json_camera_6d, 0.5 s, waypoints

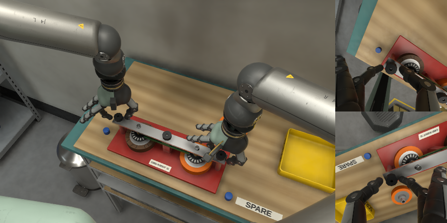R 149 118 784, -3 53 85, -76 -56 33, 35, tips 0 -28 145, 23 97 134, 0 26 147, -23 99 132. L -152 13 872, -5 59 81, 100 -2 7, 35, tips 0 27 145, 23 -101 131, 0 -25 146, -23 -102 129. Base. Camera 838, -4 -58 -82
{"right": {"position": [0.149, 0.118, 0.784], "rotation": [-0.653, 0.633, -0.417, -0.757, -0.564, 0.329], "gripper": 0.035, "thumb": [0.000, -0.028, 0.145], "index": [0.023, 0.097, 0.134], "middle": [0.000, 0.026, 0.147], "ring": [-0.023, 0.099, 0.132]}, "left": {"position": [-0.152, 0.013, 0.872], "rotation": [-0.061, -0.809, 0.584, 0.997, -0.022, 0.074], "gripper": 0.035, "thumb": [0.000, 0.027, 0.145], "index": [0.023, -0.101, 0.131], "middle": [0.000, -0.025, 0.146], "ring": [-0.023, -0.102, 0.129]}, "base": [0.000, 0.000, 0.000]}

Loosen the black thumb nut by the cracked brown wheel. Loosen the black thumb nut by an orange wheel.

{"right": {"position": [0.148, 0.118, 0.784], "rotation": [-0.954, -0.228, 0.195, 0.296, -0.829, 0.475], "gripper": 0.036, "thumb": [0.000, -0.028, 0.144], "index": [0.023, 0.103, 0.130], "middle": [0.000, 0.025, 0.146], "ring": [-0.023, 0.103, 0.128]}, "left": {"position": [-0.153, 0.013, 0.873], "rotation": [0.874, -0.408, 0.262, 0.485, 0.744, -0.460], "gripper": 0.035, "thumb": [0.000, 0.027, 0.145], "index": [0.023, -0.103, 0.129], "middle": [0.000, -0.025, 0.147], "ring": [-0.023, -0.102, 0.130]}, "base": [0.000, 0.000, 0.000]}
